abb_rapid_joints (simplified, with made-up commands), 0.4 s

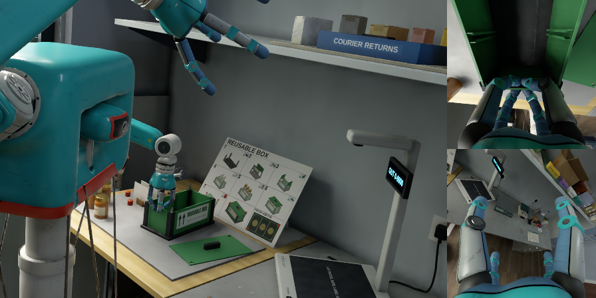R joints 44 90 10 120 104 -68 112, 409 -304 695, 75 51 -43, 54 -84 -4, 126, tips 0 -73 123, 72 0 123, 0 72 123, -72 0 123. L joints -38 52 7 121 -129 80 23, 143 490 98, -4 -3 -100, 97 24 -4, 5, tips 0 9 122, 9 0 123, 0 -9 123, -9 0 123. Torso joints 550. Base. Camera 486 -1010 730, -10 96 -26, 98 14 12
T_ROB_R: MoveAbsJ [44.0,90.1,9.9,120.4,103.6,-68.2,112.4], v10, fine, tool0;
T_ROB_R: g_MoveTo 126.1;
T_ROB_R: Set_thumb [0.0,-72.6,123.2];
T_ROB_R: Set_index [72.4,0.0,123.3];
T_ROB_R: Set_middle [0.0,72.4,123.3];
T_ROB_R: Set_ring [-72.4,0.0,123.3];
T_ROB_L: MoveAbsJ [-38.5,52.5,7.0,121.3,-129.0,79.8,23.3], v10, fine, tool0;
T_ROB_L: g_MoveTo 5.2;
T_ROB_L: Set_thumb [0.0,9.2,122.4];
T_ROB_L: Set_index [9.4,0.0,122.5];
T_ROB_L: Set_middle [0.0,-9.3,123.1];
T_ROB_L: Set_ring [-9.3,0.0,122.7];
Set_torso [549.8];
Set_base [0.0,0.0,0.0];

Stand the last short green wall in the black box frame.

T_ROB_L: MoveAbsJ [-41.2,54.7,11.7,124.6,-125.3,81.7,23.7], v80, fine, tool0;
T_ROB_L: g_MoveTo 27.0;
T_ROB_L: Set_thumb [0.0,21.6,122.4];
T_ROB_L: Set_index [21.1,0.0,122.4];
T_ROB_L: Set_middle [0.0,-21.2,123.1];
T_ROB_L: Set_ring [-21.0,0.0,122.7];
